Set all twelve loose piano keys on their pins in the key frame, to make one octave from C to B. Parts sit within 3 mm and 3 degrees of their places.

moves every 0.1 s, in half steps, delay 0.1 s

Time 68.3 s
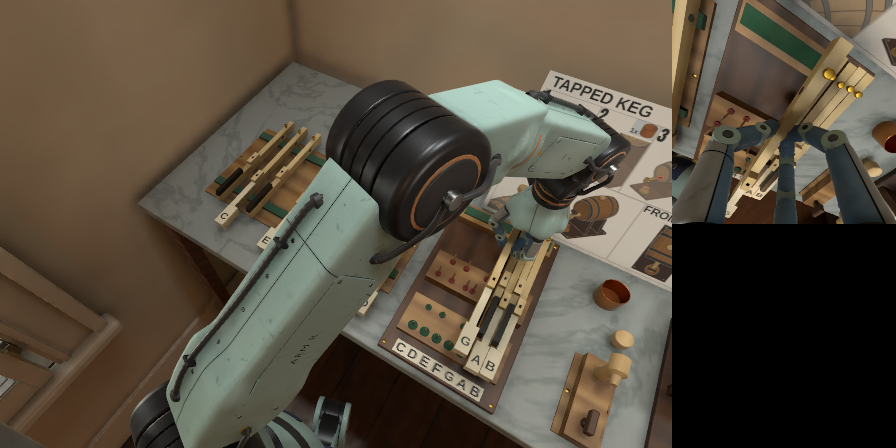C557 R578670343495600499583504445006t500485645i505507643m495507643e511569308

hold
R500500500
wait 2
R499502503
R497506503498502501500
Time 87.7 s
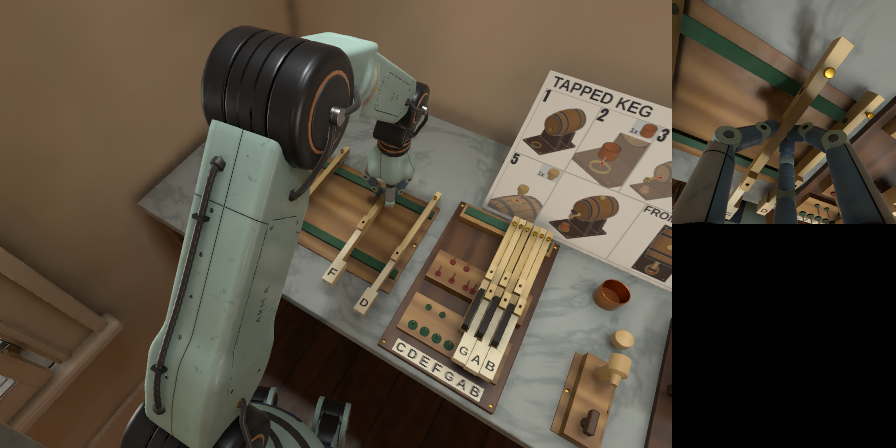C557 R523678382500600500583500444006t500485646i505507643m495507643e485564322

R500486500
hold
hold
hold
R504484499
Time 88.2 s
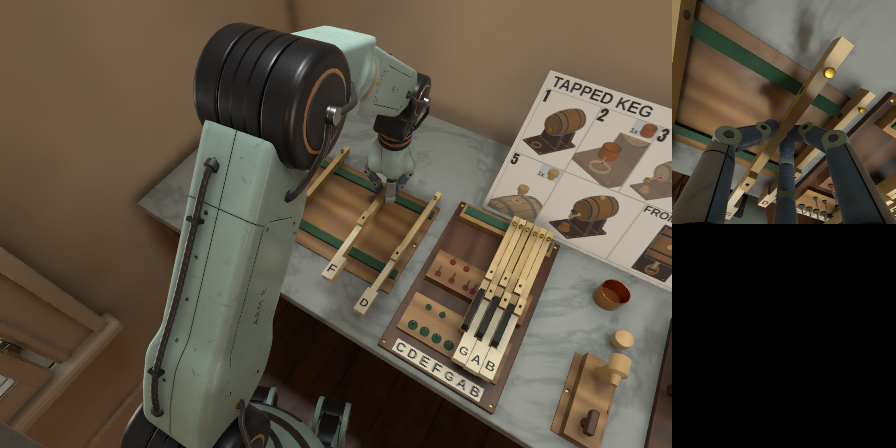C557 R523675382500600500583500444006t500485646i505507643m495507643e484563321

R510470493
R534466475499500503500
R562474458
R582484446499500504500
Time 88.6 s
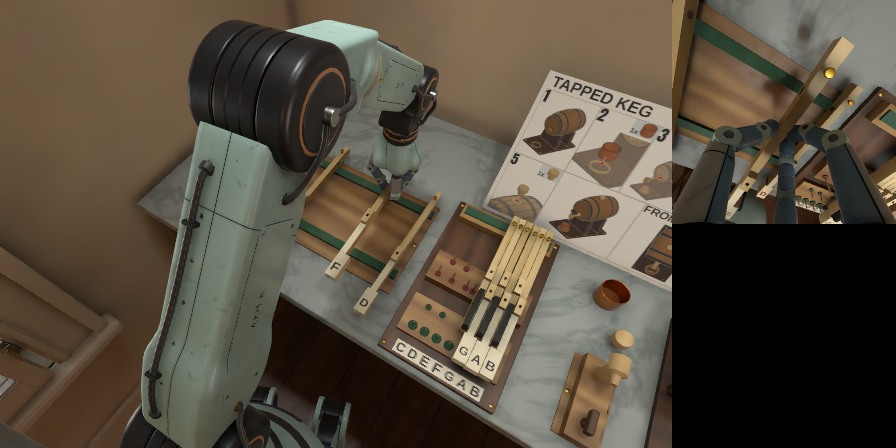C557 R528670378499600500583501444006t500485646i505507643m495507643e486561317

R588494439
R591500436501500502500
R591500436501500502500
R591500436499498503500
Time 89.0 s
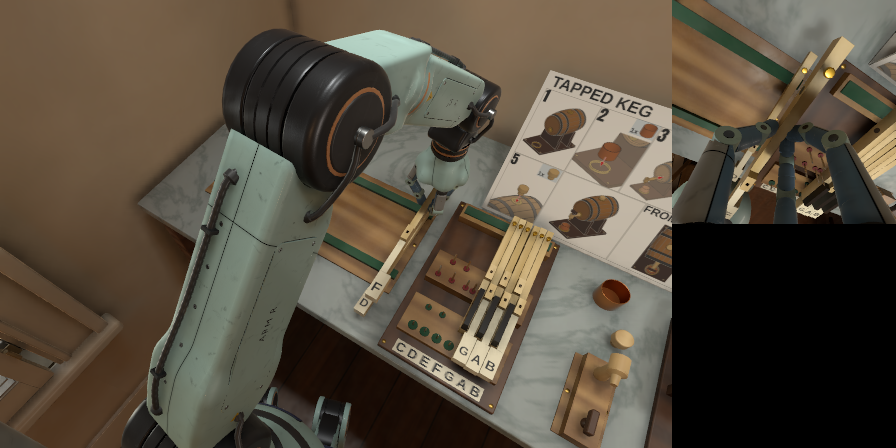C557 R544668366497600500583503444006t500485646i505507643m495507643e492561314

R592502438499498503500
R587506442499500503500
R578510447
R557510461
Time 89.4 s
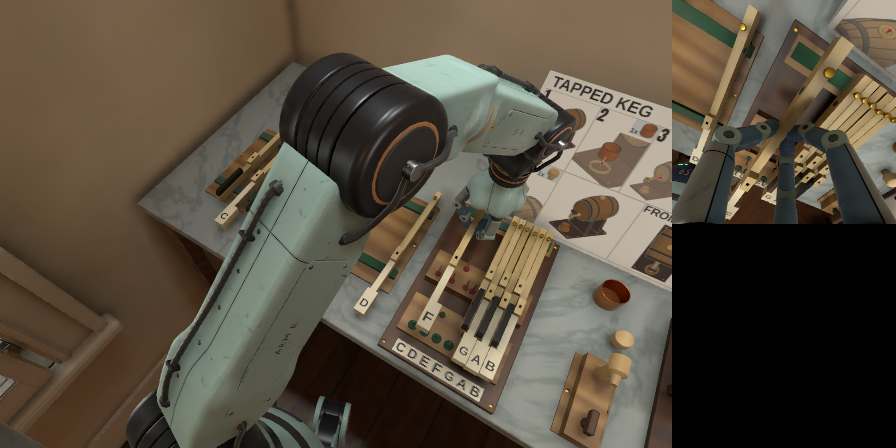C557 R564669353495600500583505445006t500485646i505507643m495507643e503565310

R534508475
R515504489
hold
hold
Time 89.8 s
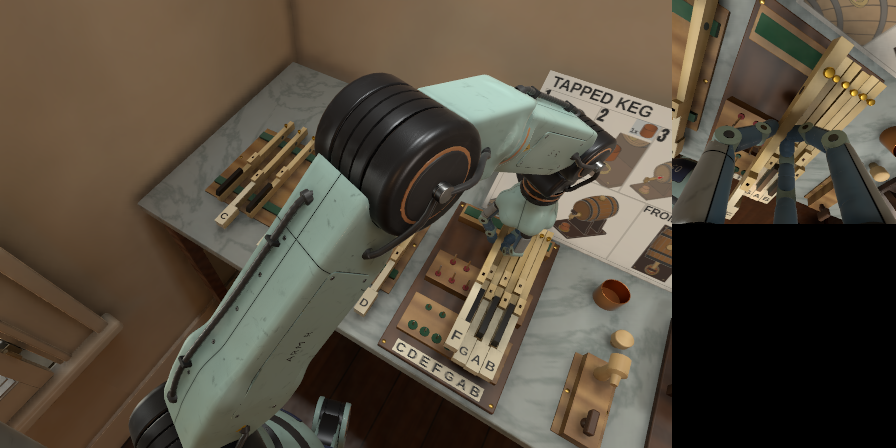C557 R573670346495600500583504445006t500485646i505507643m495507643e508568309

R500500500
hold
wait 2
R498506501
R499514503
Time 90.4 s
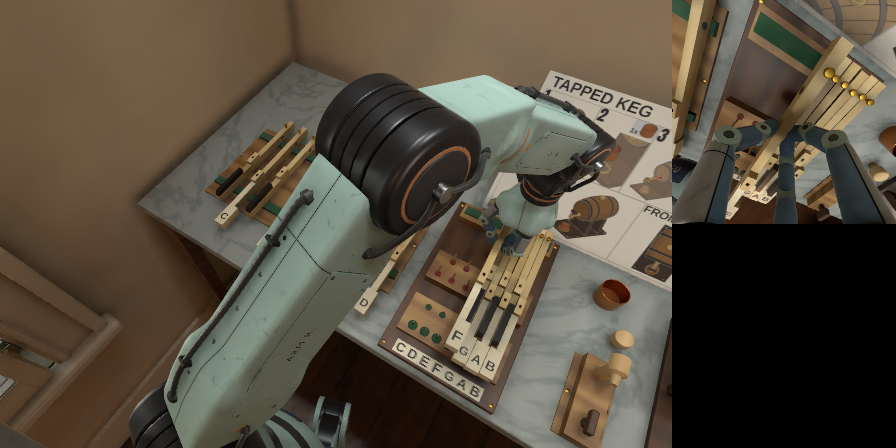C557 R573671346495600500583504445006t500485646i505507643m495507643e508568309

R499516503
R500514500
R500514500504500499500
R499514498505500496500
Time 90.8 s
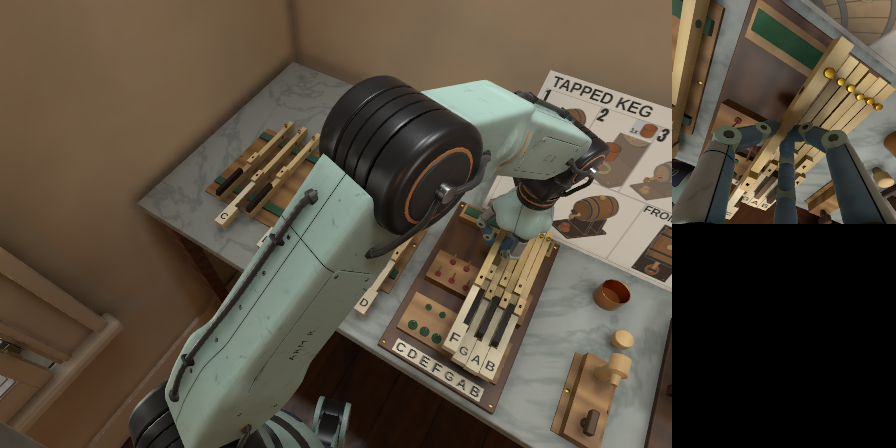C557 R572675347495600501583504445006t500485646i505507643m495507643e509569309

R499512498507500496500
R499510498507500496500
R499508498505500496500
R500508500503500497500
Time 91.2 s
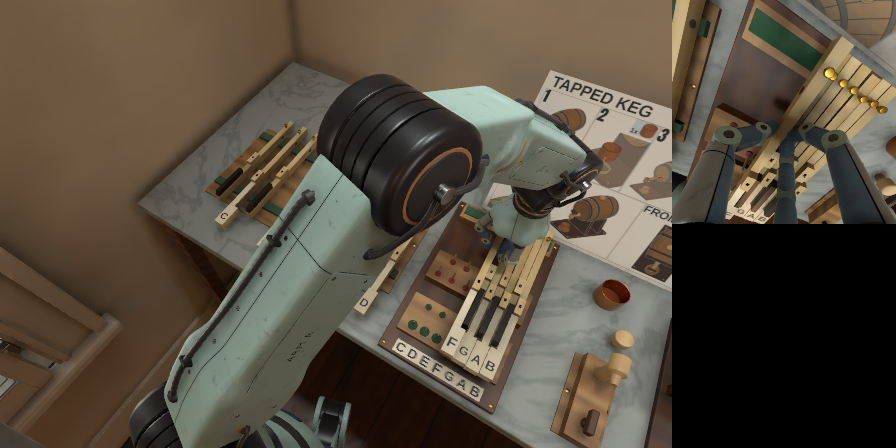C557 R572677346498600505583504445006t500485646i505507643m495507643e508568308

hold
hold
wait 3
Rt500513494i489491493m512491492
Rt500501500i499500500m501500500
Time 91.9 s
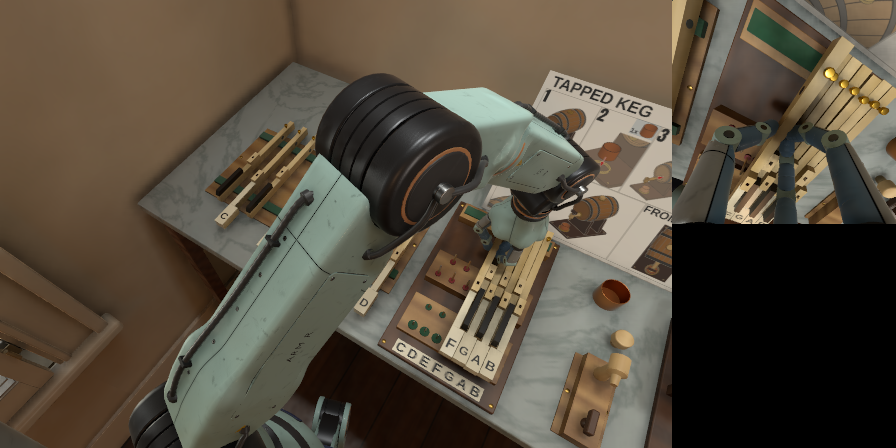C557 R572677347499600506584504445006t500485646i505507643m495507643e508568308

Rt500498500i502501500m498501500
Rt500496500i503502500m497502500
Rt500493499i508503500m492503500
Rt500493499i510503502m490503501
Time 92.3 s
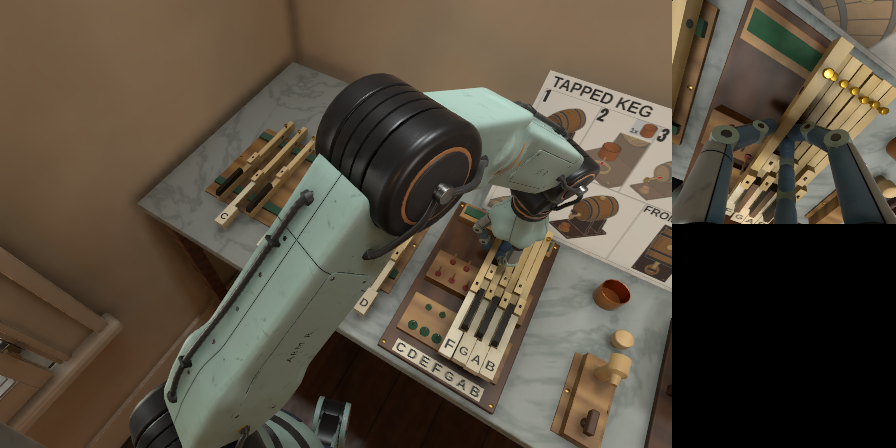C557 R572677347499600506584504445014t500480646i509509643m491509644e508568308

Rt500496500i510502503m490502502
Rm493501502
Ri504501502m495501502
Ri503500501
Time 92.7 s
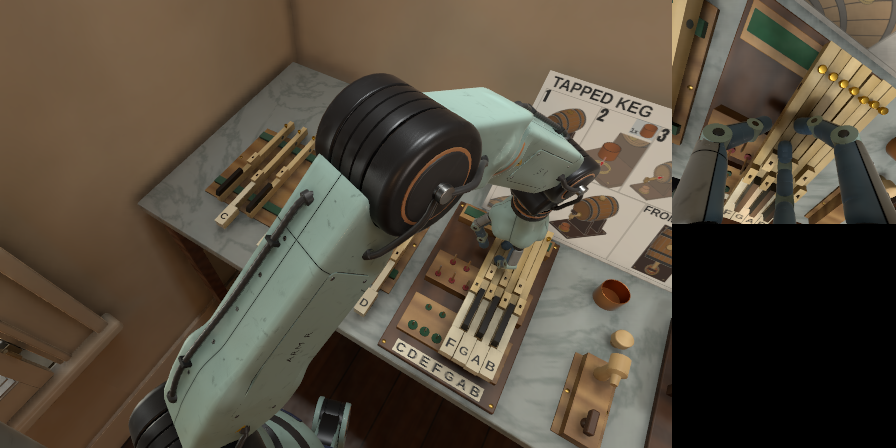C557 R572677347499600506584504445028t500476646i519511646m483511646e508568308

Rm495501502
Rm495501502
Rm494502502
R498496501t500502499i498499499m500499500
R498482501t500507497i491495496m507496497
R486470509t500512495i484491492m516491492
R463466524t500514494i481490490m519489490
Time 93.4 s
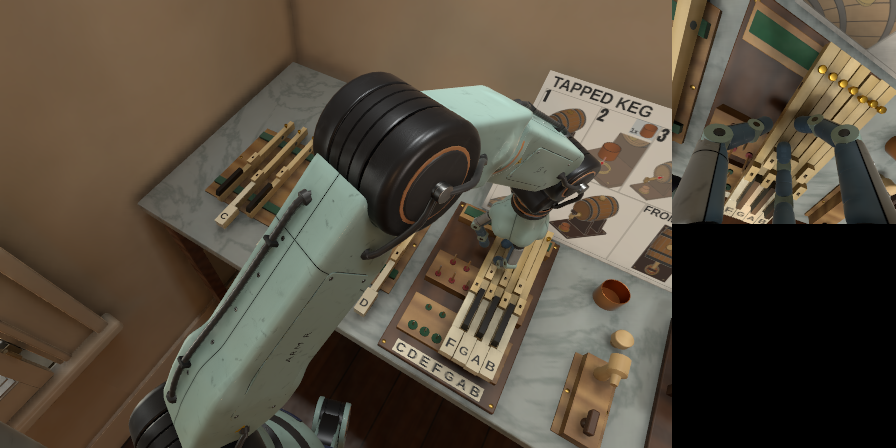C557 R572675347499600506584504445021t500480645i516509645m484509645e506566308

R440474542t500496503i506504503m494503503
R422488553498500501500
R415500558
R413502558497500499500
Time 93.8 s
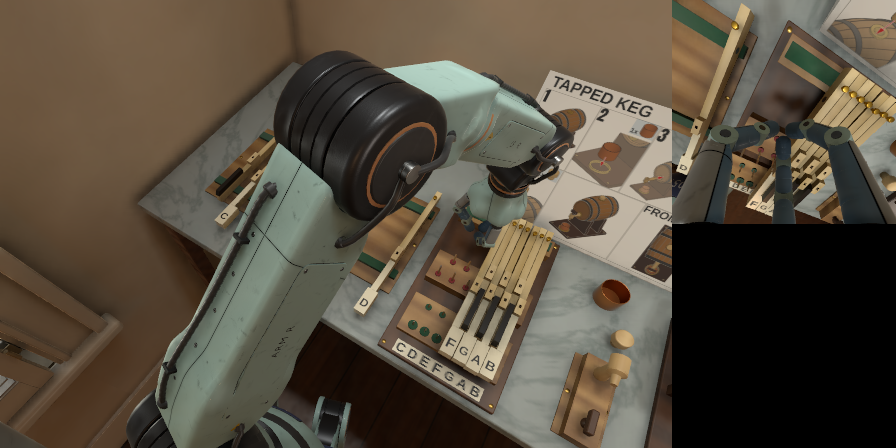C557 R558670356499600505584503445020t500480646i515509645m485508645e497562310

R414500560497500499500i502501501
R413500558
R413502558498500501500
R413502558
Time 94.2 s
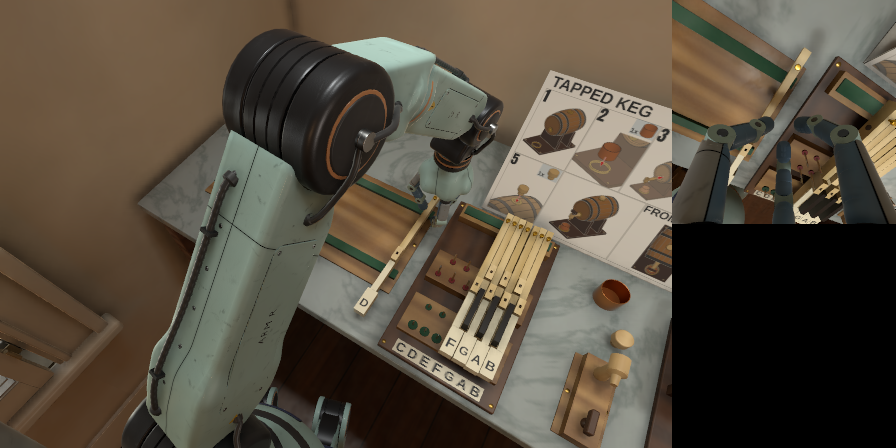C557 R542671368500600503584502445027t500478647i519511646m481510646e490560314

R414502560498500501500
R416502559
R415502558498500501500
R413502558
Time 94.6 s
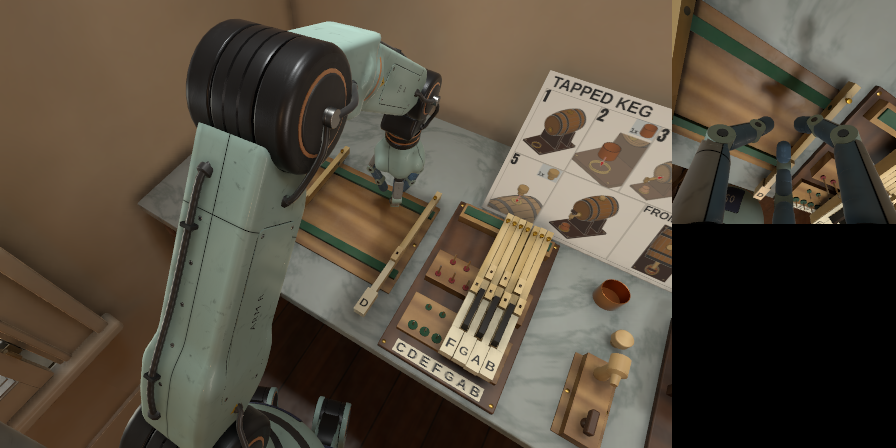C557 R523671381500600502584501445027t500478647i519511647m481510646e483561319

R413504558498500501500
R414510560
R421516556
R425522550
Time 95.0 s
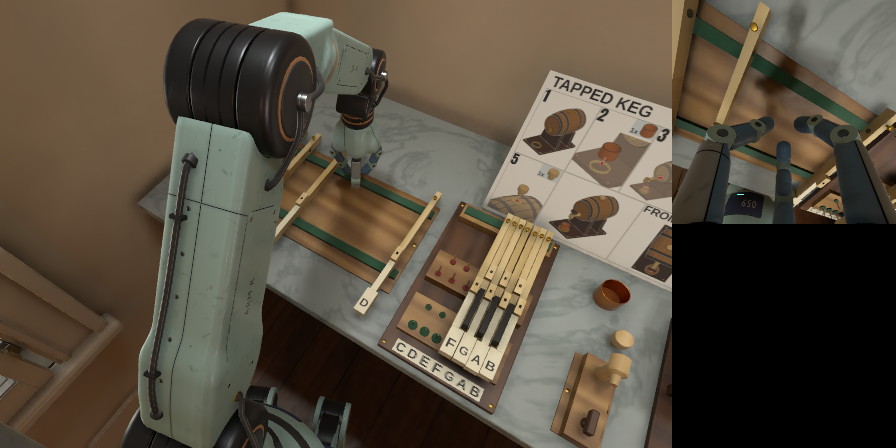C557 R504672394500600500583500445027t500478647i519511647m481510646e476564325

R441522539
R460516527
R478508515
R492504507
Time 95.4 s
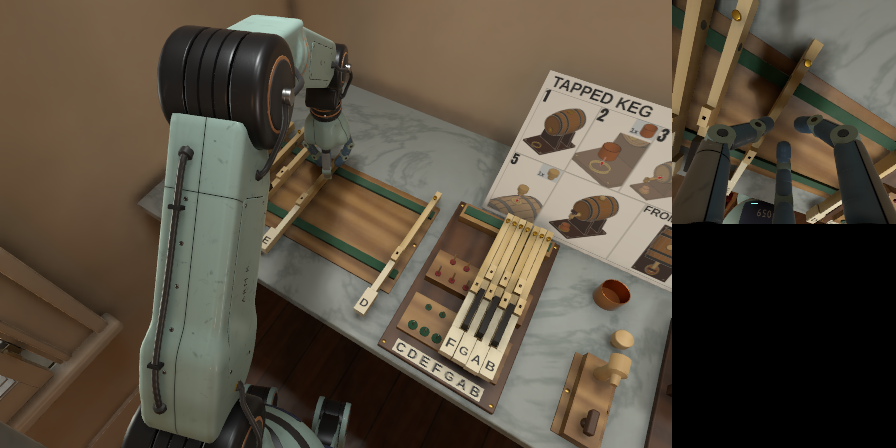C557 R491677403500600500584500445027t500478647i519511647m481510646e472568331

hold
hold
hold
hold
R500510500
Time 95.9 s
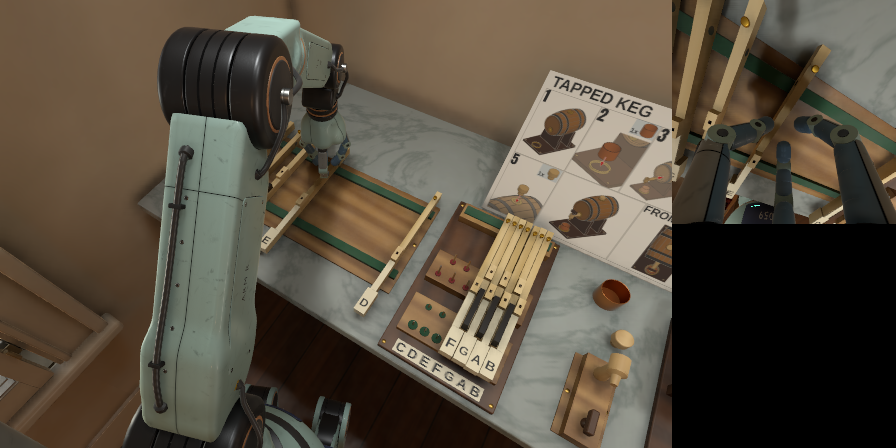C557 R490677404500600500583500445027t500478647i519511647m481510646e472569331

R502522499
R502534499
R500538500500502500500
R500534500
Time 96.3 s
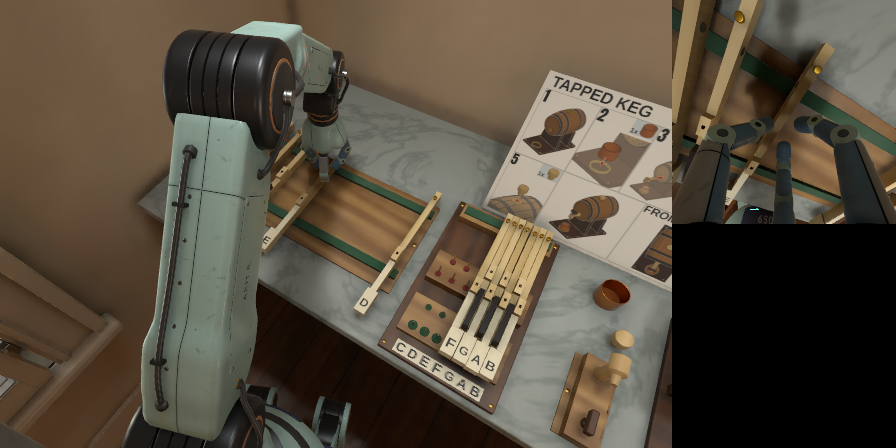C557 R491682404500600500583500445027t500478647i519511647m481510646e472571334

R500524500
R500512500
hold
hold
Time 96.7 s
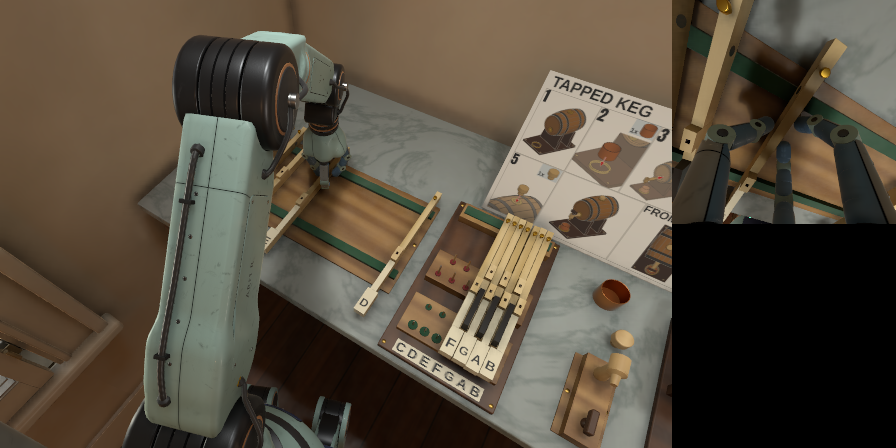C557 R491687404500600500583500444027t500478647i519511647m481510646e473573335

Rt500505500i496498500m504498500
hold
Rt500505500i496497500m504498500
Rt500506500i496497500m504498500
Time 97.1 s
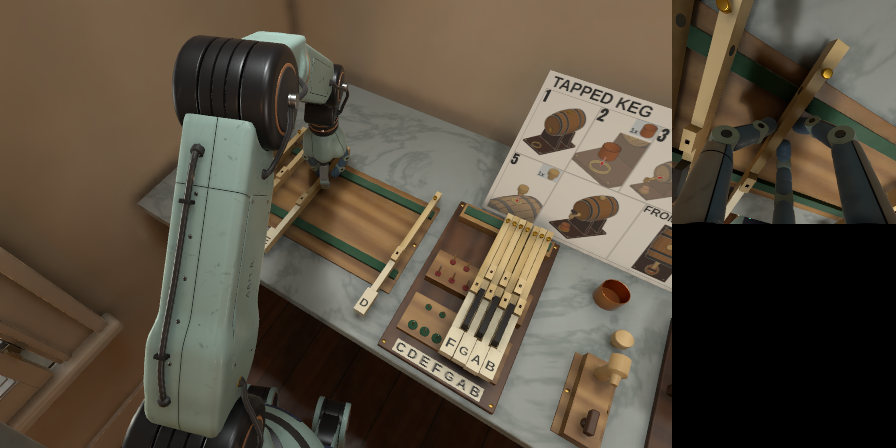C557 R491687404500600500583500444021t500482647i516509647m484509647e473573335

Rt500501500i496497500m504498500
Rt500502499i497498500m501499500
Rt500511494i488493493m511493493
Rt500520489i479487485m520487486
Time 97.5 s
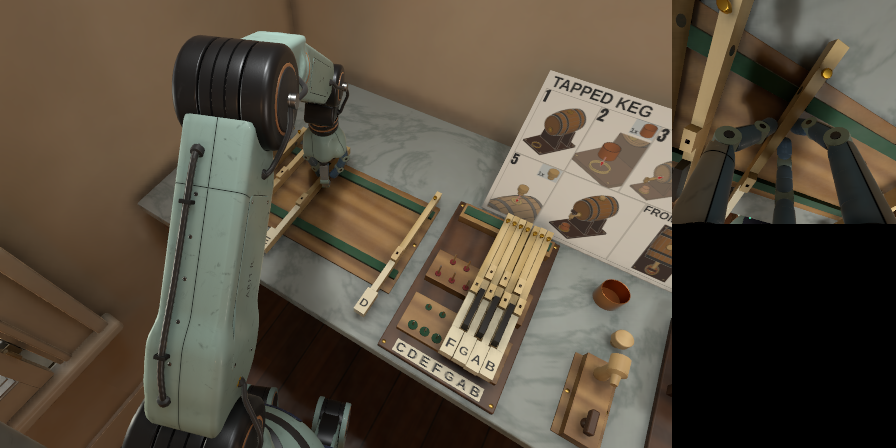C557 R491687404500600500583500444015t500483647i512508647m487508646e473573335

Rt500524486i475484480m525484481
Rt500525485i481484484m519484484
R500498500t500526484i484483485m518483485
R500488500t500525485i480484482m521484482
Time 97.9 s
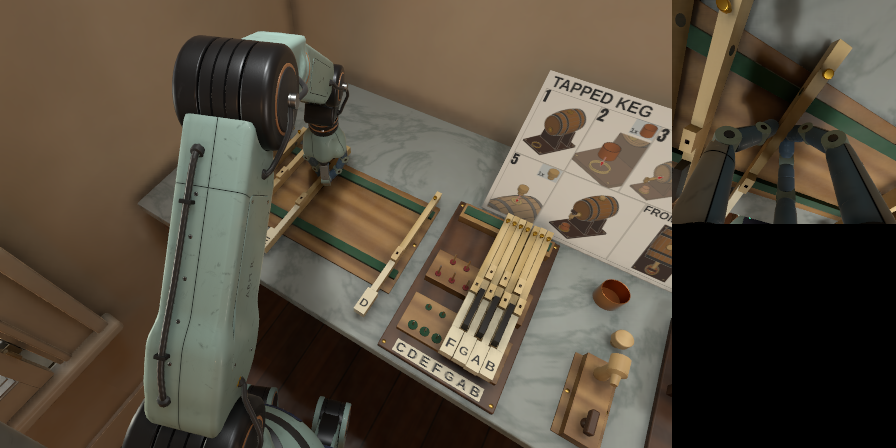C557 R491687404500600500583500444006t500485646i505507643m494507643e473573335

R500476500
R500462500
R500454500
R500458500m520484482
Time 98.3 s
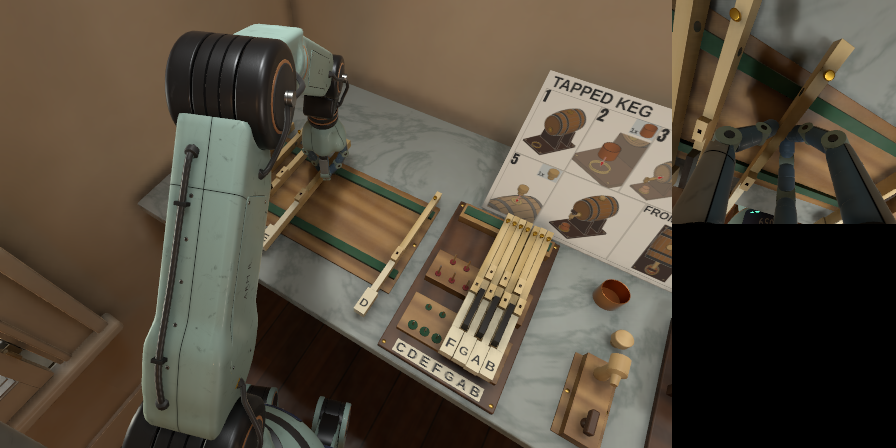C557 R491679403500600501583500444006t500485646i505508643m494507643e472569332

R501472502
R501486502
R500496500498500501500
hold
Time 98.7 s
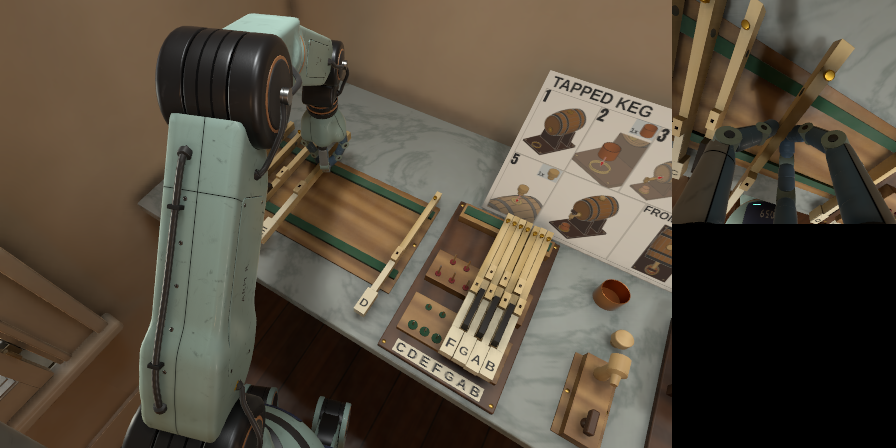C557 R491676404500600500583500444006t500485646i505508643m494507643e472568331

R500500500
hold
hold
R503484497
R510470493
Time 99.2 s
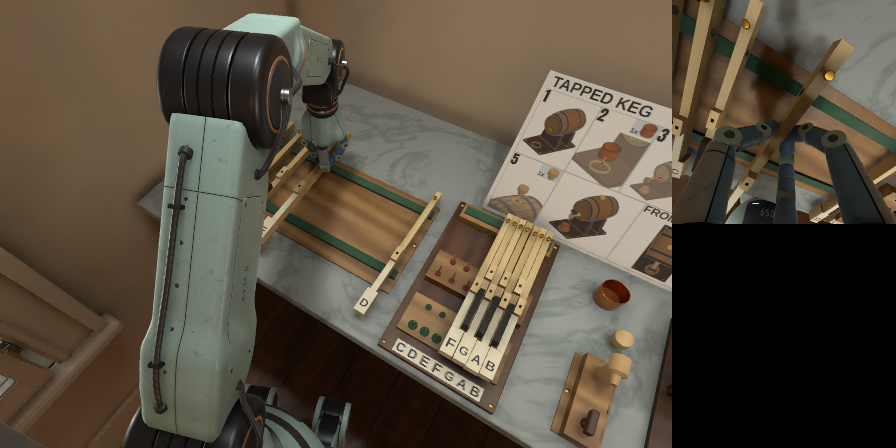C557 R491674403500600500583500444006t500485646i505508643m494507643e472568330

R535466477
R561470460
R580480446499498503500
R588494439
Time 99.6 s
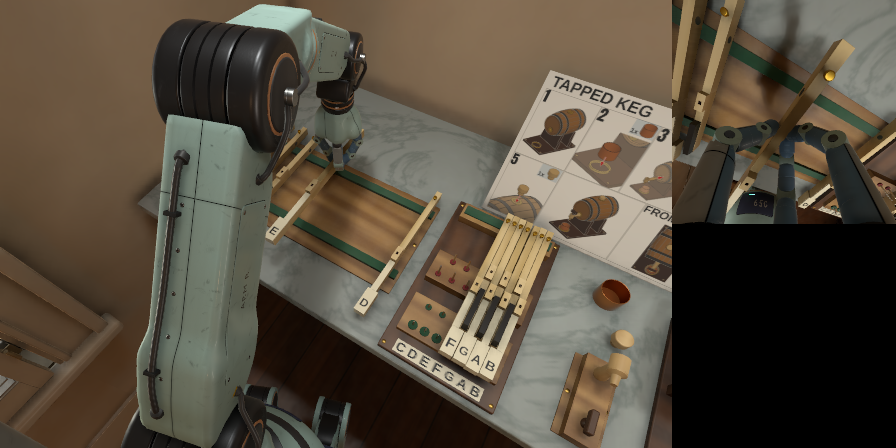C557 R502668396499600500583501445006t500485646i505508643m494507643e476563324

R592500438499500503500
R592500438
R592500438499500503500
R592500438t500524486
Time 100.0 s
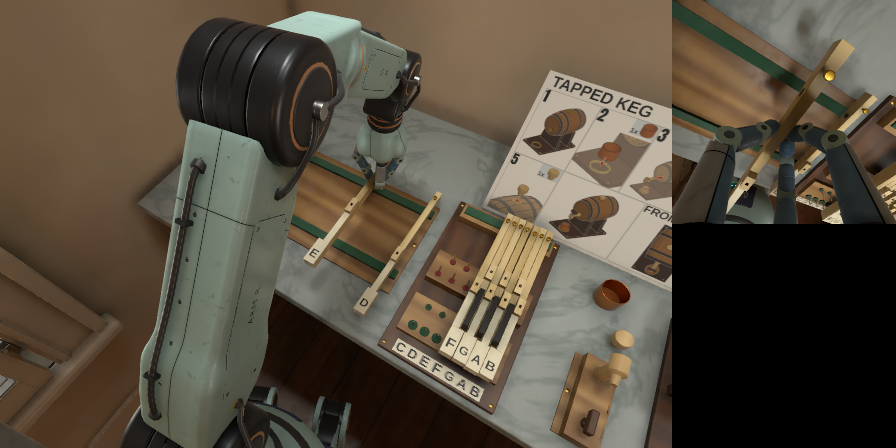C557 R522668382497600500583502445006t500485646i505508643m494507643e483561319

R592500438501500502500
R592500438
R592500438499498503500
R592500438
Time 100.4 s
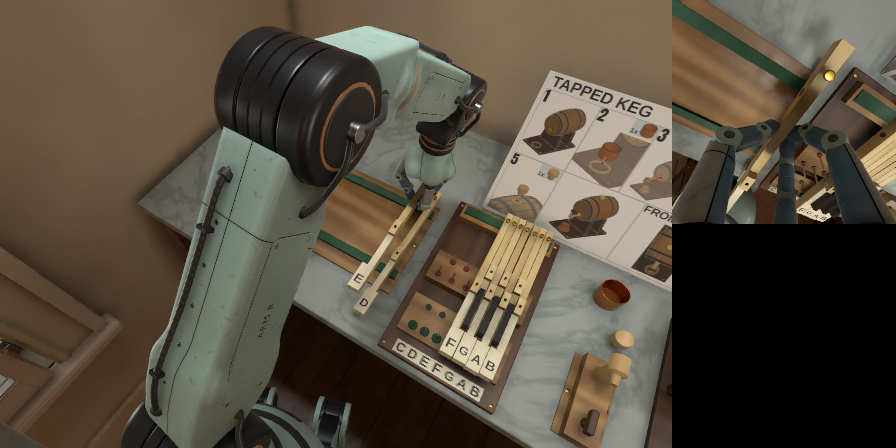C557 R542668368495600500584504445006t500485646i505508643m494507643e492561315

R592500440498500501500
R589500441498500501500
R587506442
R578510449500500500500m520484483
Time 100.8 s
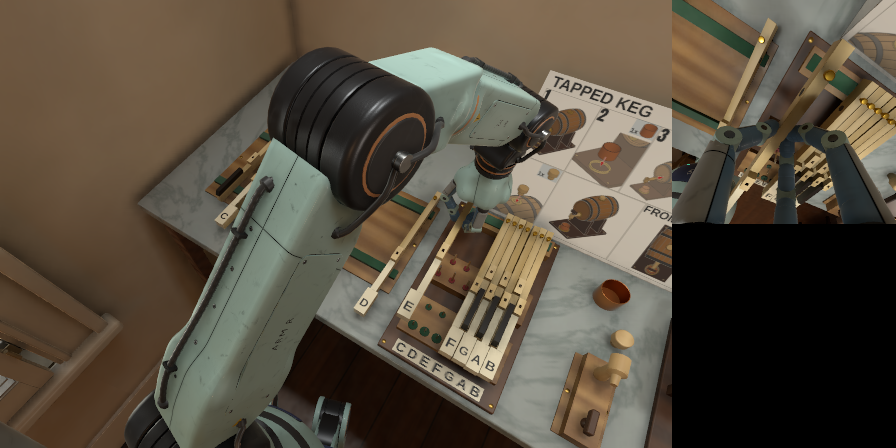C557 R561669355494600499584505445006t500485646i505508643m494507643e502565311

R555510462
R535508477
R515504489i481484483
R505502496
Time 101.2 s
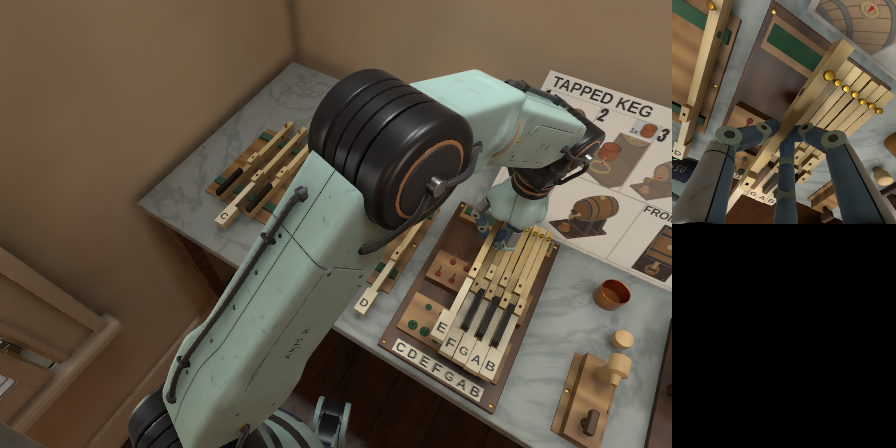C557 R570670349494600499584505446006t500485646i505508643m494508643e507567310

hold
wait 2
R498508501
R498514501498500501500
R498516501
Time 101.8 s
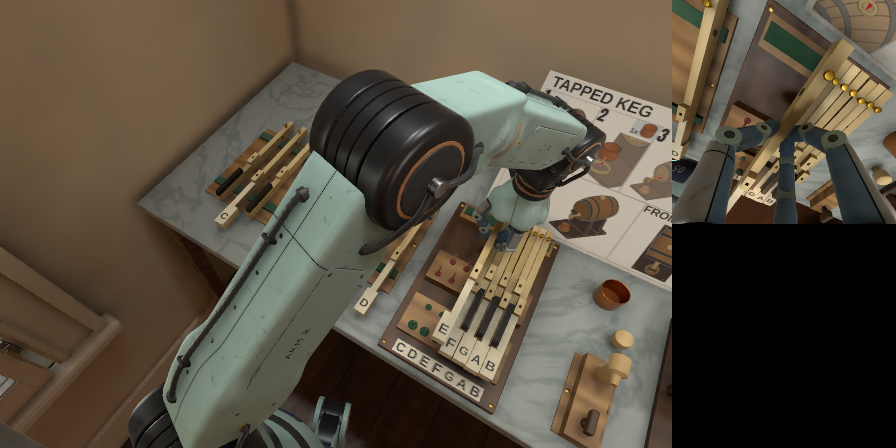C557 R570672349494600499584504445006t500485646i505508643m494508643e507568310

R500516500500500500500
R500514500504500499500
R499512498505500496500
R499510498507500496500
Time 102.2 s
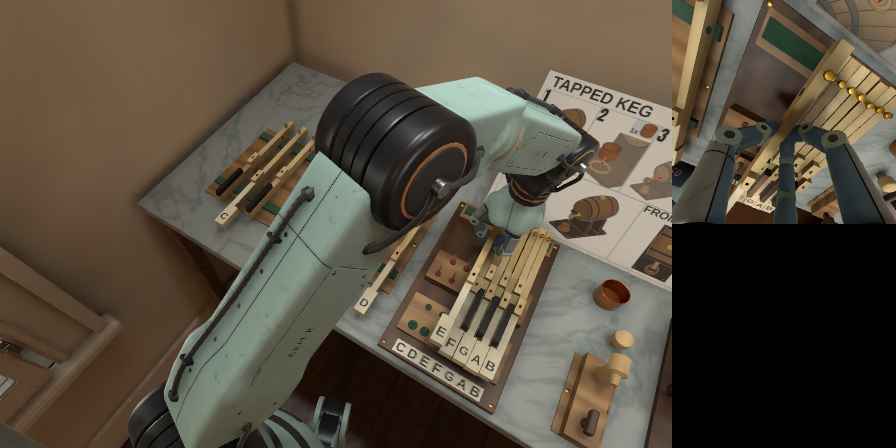C557 R570675349495600500584505445006t500485646i505508643m494507643e508569310

R499510498507500496500
R499510498505500496500
R500508500503500497500
R500506500
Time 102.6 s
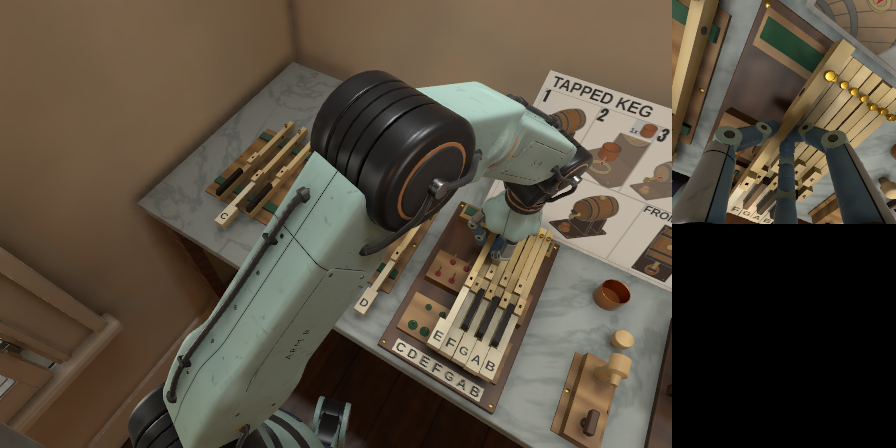C557 R570677349498600504584504446006t500485646i505508643m494507643e507568309

R500502500502500499500
hold
hold
hold
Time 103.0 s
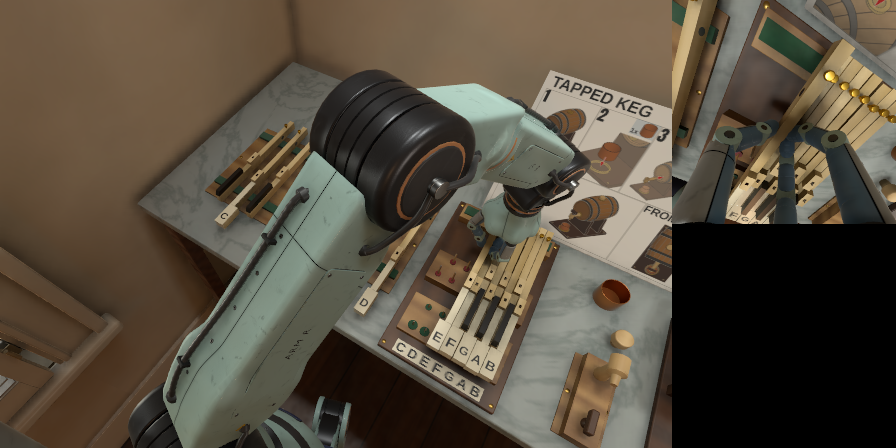C557 R570678349498600506584504446006t500485646i505508643m494507643e507567309

Rt500512494i490491493m511492493
Rt500501500i499500500m501500500
Rt500498500i502501500m498501500
Rt500496500i503502500m497502500
Rt500493499i508503500m492503500
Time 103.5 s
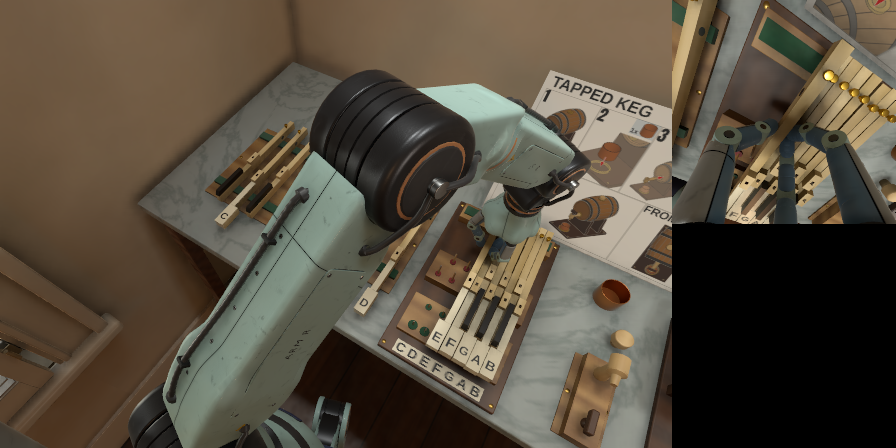C557 R570678349498600505584504446010t500483647i506509644m493509644e507567309

Rt500493500i510503502m491503502
Rt500496500i510502503m490502503
Ri507501502
Ri505500501m494501502
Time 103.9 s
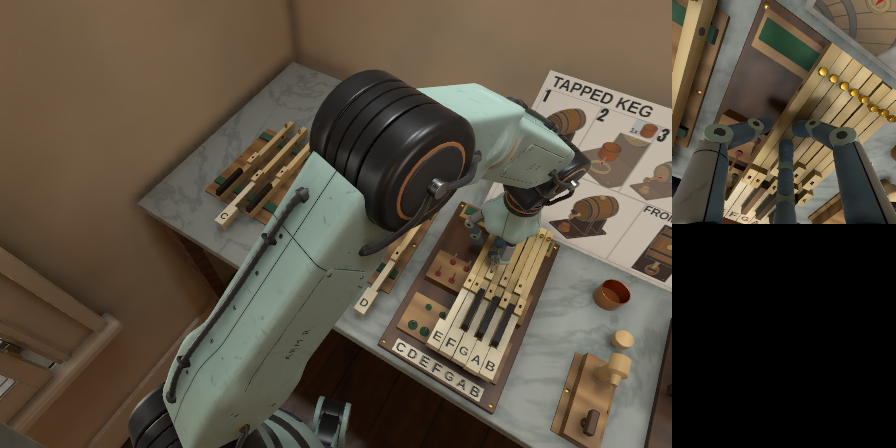C557 R570677349498600505584504446025t500476646i516511645m485511645e507567309

Ri504500501m494501502
Rm493502502
Rm493502502
Rm493502502
R498494501t500502499i498499499m500499500
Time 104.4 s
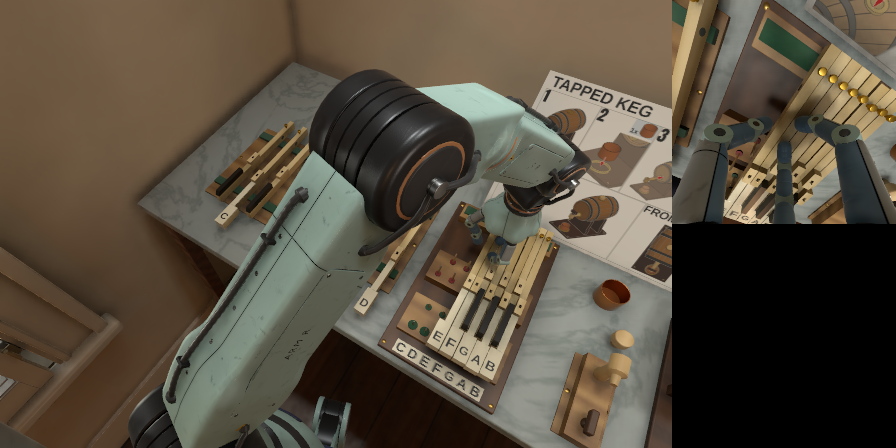C557 R570677349498600505584504446029t500476646i520511646m482511646e507567309

R498480501t500507497i491495496m508495497
R485470511t500513495i484491492m517491492
R459466529t500515493i481489489m520489489
R435476547498500501500t500498502i502501502m499501502
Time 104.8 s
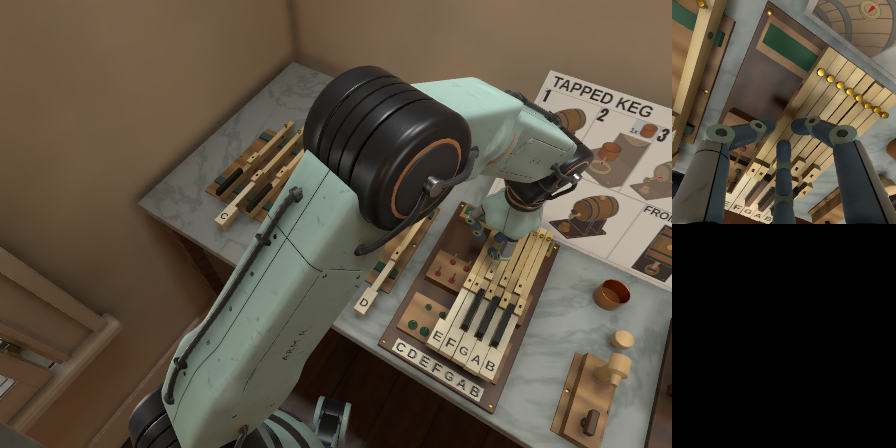C557 R567673350498600505584504446009t500485643i510506642m490506642e503564309

R420488558t500491505i511507507m488507507
R413500563497500499500i512508507m488508507
R411502565
R411502565498502501500
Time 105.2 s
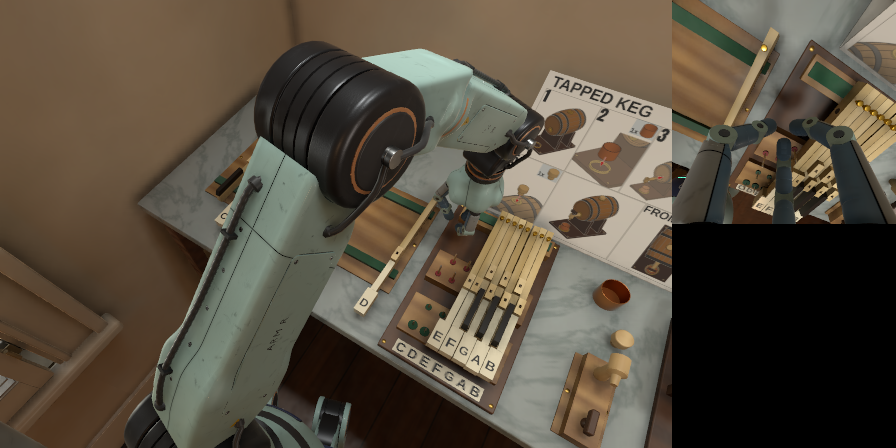C557 R553671361499600504584503446021t500480646i516509646m484509646e496562312

R413500563t500499500
R413502563498500501500
R411502565
R411502565
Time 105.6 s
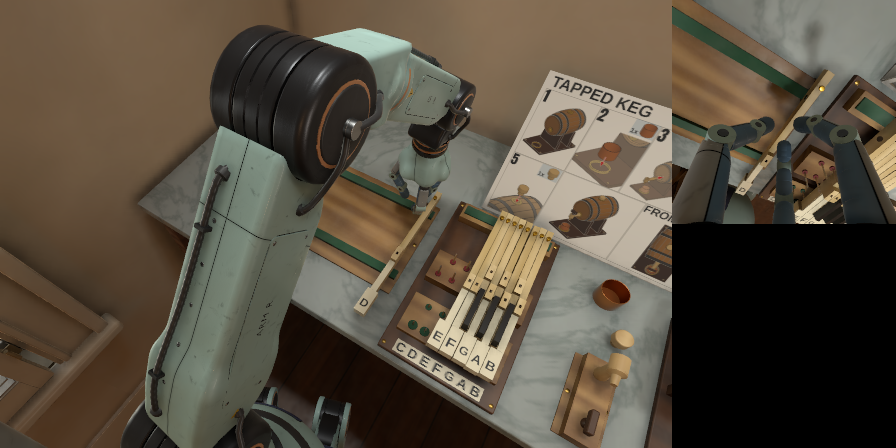C557 R533671376499600502584502445026t500479647i518510646m482511647e488561317

R411502565500500500500
R411500565498500501500
R413500564498500501500
R413502564
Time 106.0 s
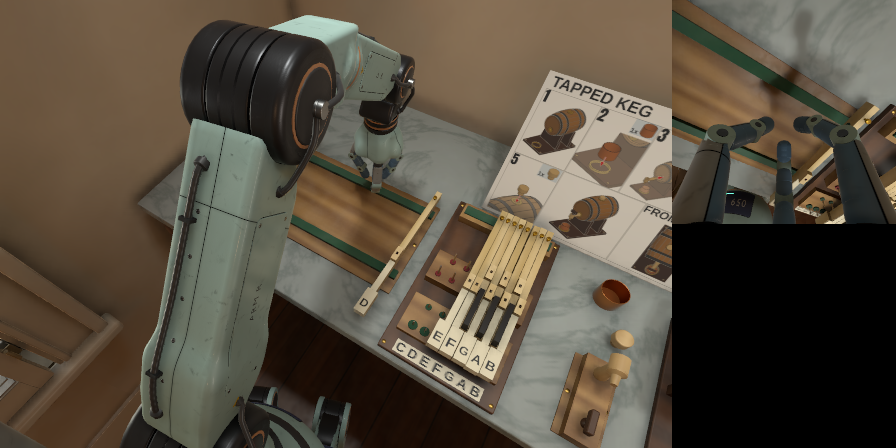C557 R512671392500600501584501445026t500478647i518510647m482511647e479564325

R413502564500500500500
R415504564
R413508564500502500500
R418514559
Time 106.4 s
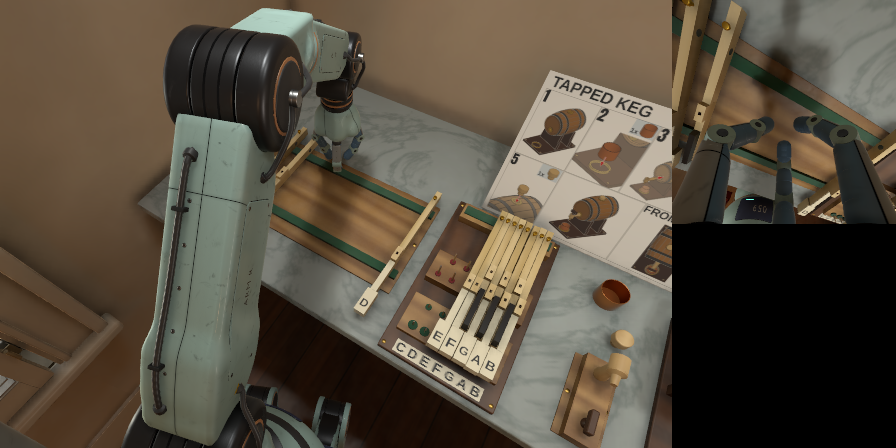C557 R493672406500600500583500445026t500478647i518510647m482511647e472570332

R421522556500500500500
R439524546
R458520532
R478510517
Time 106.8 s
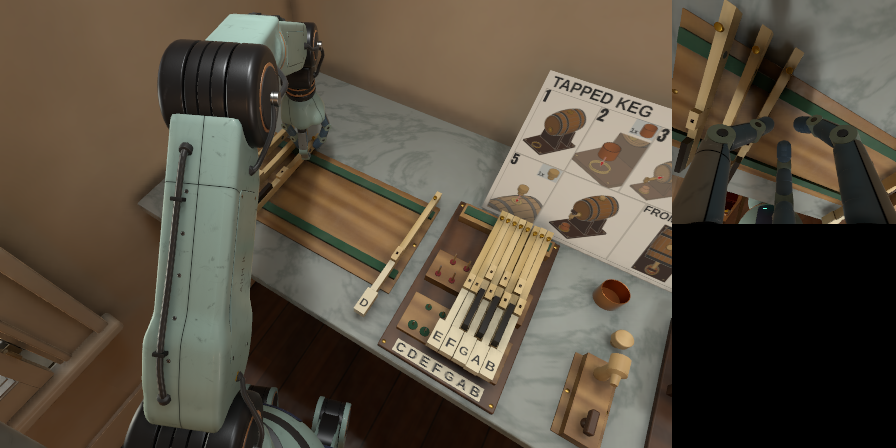C557 R478676417500600499583499445026t500478647i518510647m482511647e466577339

hold
R498500501
hold
hold
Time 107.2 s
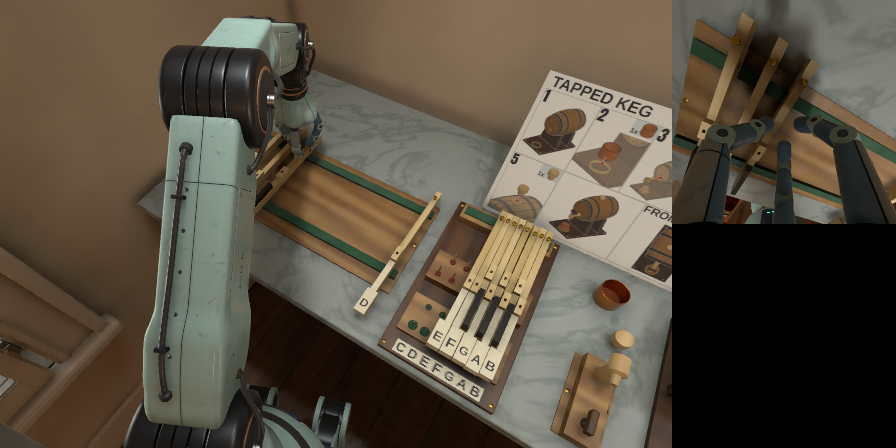C557 R476677419500600500583500445026t500478647i518510647m482511647e466578340

hold
R500510500
R500522500
R500534500
R500538500
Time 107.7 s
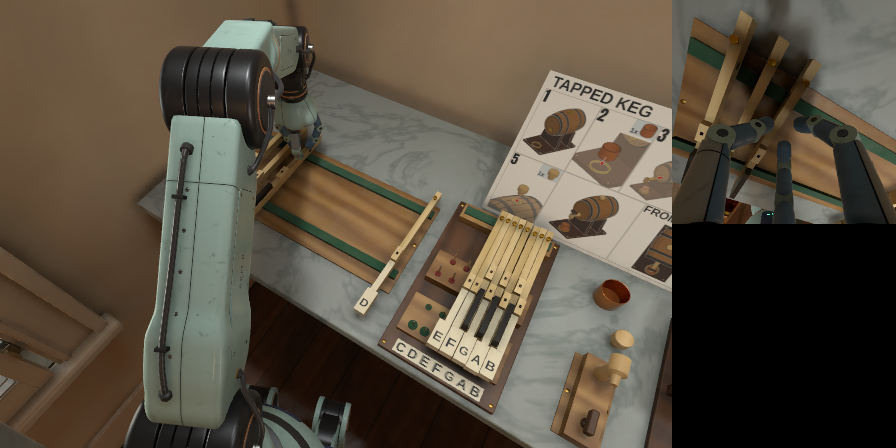C557 R476680419500600500583500445026t500478647i518510647m482511647e466580341

R500534500
R500524500
R500512500
hold
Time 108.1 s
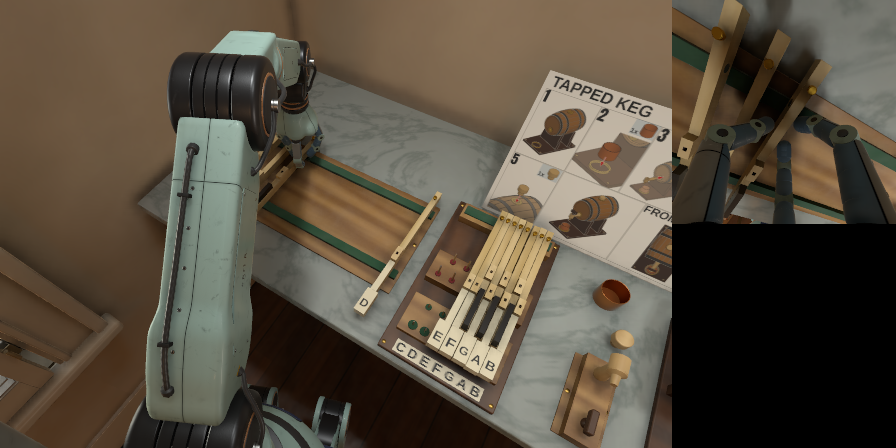C557 R476687419500600500583500445026t500478647i518510647m482511647e466582343

hold
Rt500505500i496498500m505497500
hold
Rt500505500i496498500
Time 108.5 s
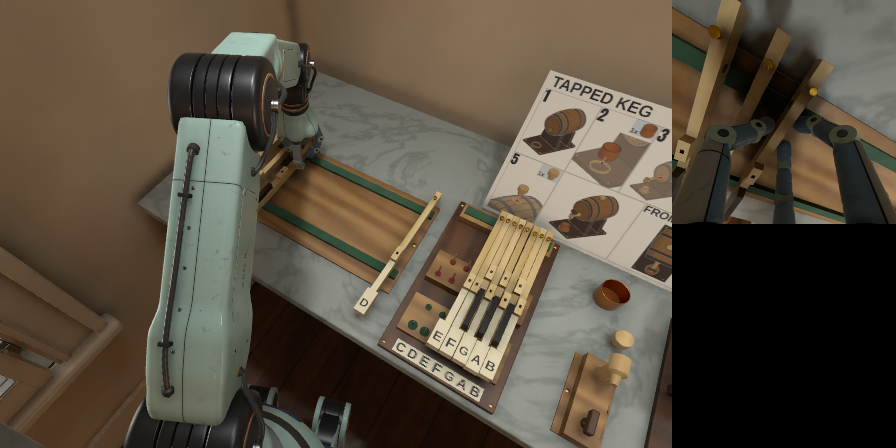C557 R476687419500600500583500445023t500481647i517510647m483510647e466582343

Rt500505500i496497500m505497500
Rt500500499i496497500m501499500
Rt500502499i499499499m502498499
R500500500t500511495i488493493m512492492
Rt500520490i480488486m522486485
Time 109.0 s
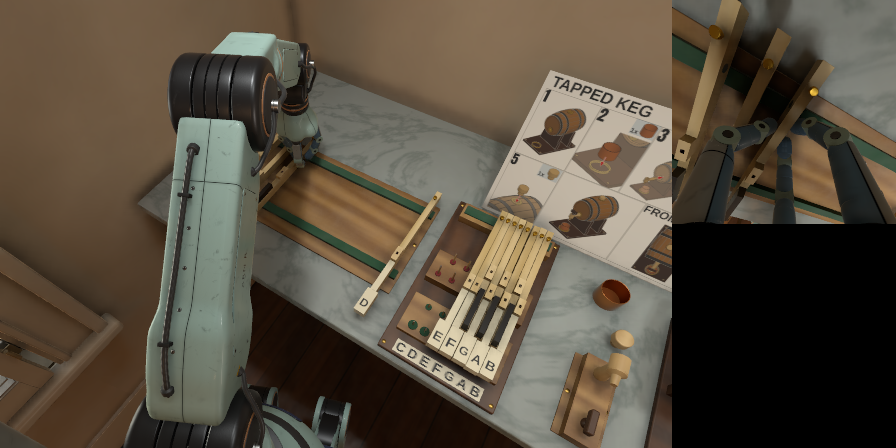C557 R476687419500600500583500445017t500482647i513508647m487508647e466582343

Rt500526485i473483479m528482478
Rt500526484i480484483m521483482
R500498500i479485482m518483484
R500488500t500524486i480485483m521484482
